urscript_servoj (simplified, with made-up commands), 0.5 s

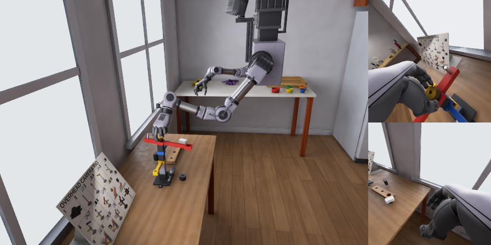R joints -5 56 116 74 -58 18, 459 -352 299, -8 46 -88, 99 17 0, 48, tips 15 16 124, 23 78 126, 5 79 125, -11 40 66, -27 38 59. L joints 33 13 76 -22 -93 62, 584 464 284, 1 -1 -100, -32 -95 1, 38, tips 15 -21 124, 23 -73 125, 5 -73 125, -11 -40 66, -27 -38 59. Torso joints 654. Base. Camera 178 1701 897, 19 -90 -38, -98 -19 -5
right: servoj([-0.0793, 0.9829, 2.0281, 1.2891, -1.0075, 0.3191])
right: rq_move(128)
right: set_thumb([0.015, 0.016, 0.124])
right: set_index([0.023, 0.078, 0.126])
right: set_middle([0.005, 0.079, 0.125])
right: set_ring([-0.011, 0.040, 0.066])
right: set_little([-0.027, 0.038, 0.059])
left: servoj([0.5788, 0.2209, 1.3277, -0.3840, -1.6223, 1.0766])
left: rq_move(155)
left: set_thumb([0.015, -0.021, 0.124])
left: set_index([0.023, -0.073, 0.125])
left: set_middle([0.005, -0.073, 0.125])
left: set_ring([-0.011, -0.040, 0.066])
left: set_little([-0.027, -0.038, 0.059])
set_torso([0.654])
set_base([0.000, 0.000, 0.0000])

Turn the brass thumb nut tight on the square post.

right: servoj([-0.0825, 0.9870, 2.0289, 1.2923, -1.0037, 0.3194])
right: set_thumb([0.015, 0.015, 0.124])
right: set_index([0.024, 0.078, 0.126])
left: servoj([0.9398, 0.1584, 0.6692, -0.4974, -1.8954, 1.9479])
left: rq_move(207)
left: set_thumb([0.015, -0.029, 0.124])
left: set_index([0.022, -0.065, 0.125])
left: set_middle([0.005, -0.065, 0.125])
left: set_ring([-0.011, -0.040, 0.065])
set_base([0.000, 0.000, -0.0003])
